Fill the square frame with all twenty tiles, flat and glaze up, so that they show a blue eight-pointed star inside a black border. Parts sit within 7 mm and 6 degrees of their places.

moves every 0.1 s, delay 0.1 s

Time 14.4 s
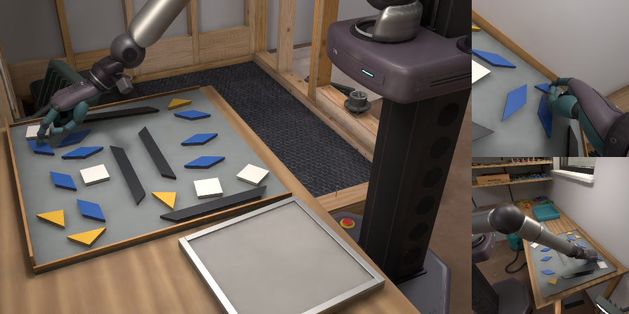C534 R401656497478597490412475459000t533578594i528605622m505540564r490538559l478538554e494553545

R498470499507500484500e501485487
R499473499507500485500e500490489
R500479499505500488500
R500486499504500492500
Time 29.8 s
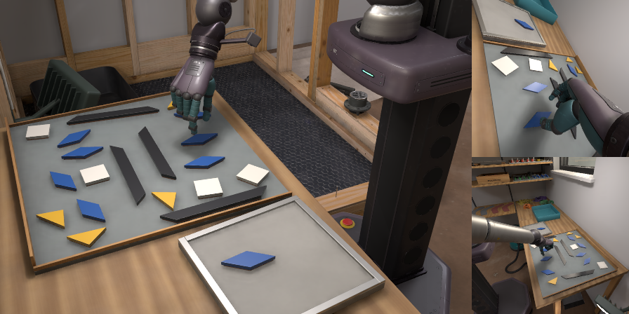C534 R475644497500600501462500408027t515518624i515576625m506543575r491540566l479539559e527544585

R486503560
R488506552500502500500
R490507543
R493508533500502500500
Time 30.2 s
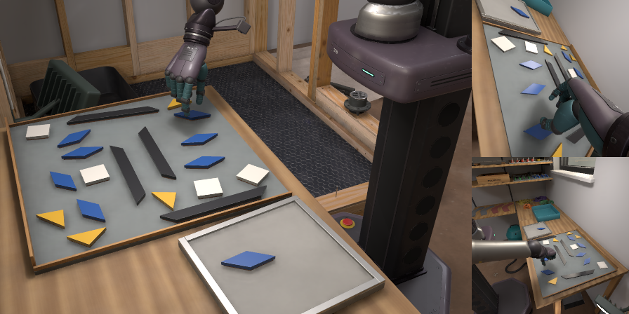C534 R471645514500600500460500409027t515518624i515576625m506543575r491540566l479539559e536551593

R495507524
R497506515
R498505508
hold
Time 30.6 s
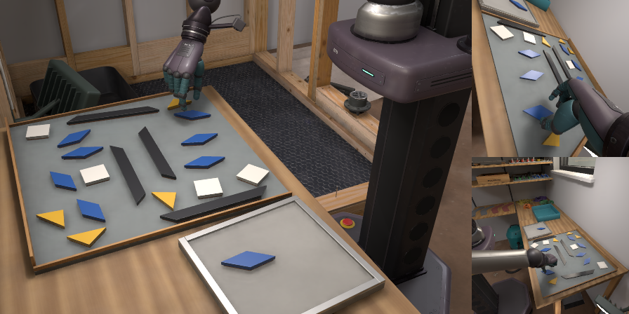C534 R468647523500600500458500409027t515518624i515576625m506543575r491540566l479539559e540556597

hold
R501500500
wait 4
R502499498
hold
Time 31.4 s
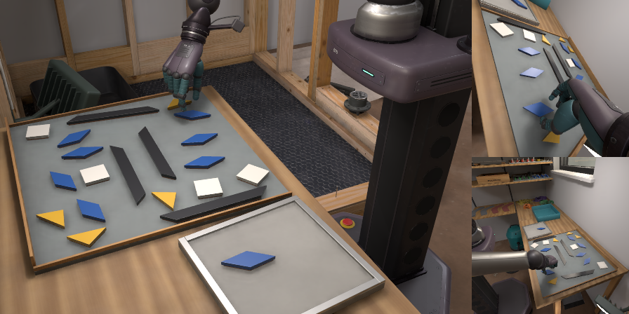C534 R468648524500600500458500409027t515518624i515576625m506543575r491540566l479539559e540557597

hold
R501500499
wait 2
R500502500
R501506500
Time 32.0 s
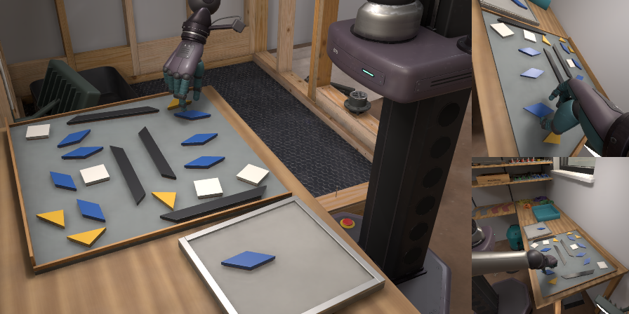C534 R468648523500600500458500409027t515518624i515576625m506543575r491540566l479539559e540557597

R501511500
R501514499
R501515499
R501515499e496513501
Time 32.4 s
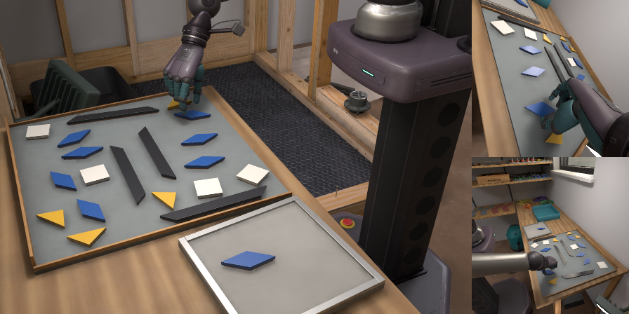C534 R468651524500600500458500409027t515518624i515576625m506543575r491540566l479539559e539558597

R501512499500500500500e497512501
R501508500e499507501
R501504500e499504500
hold
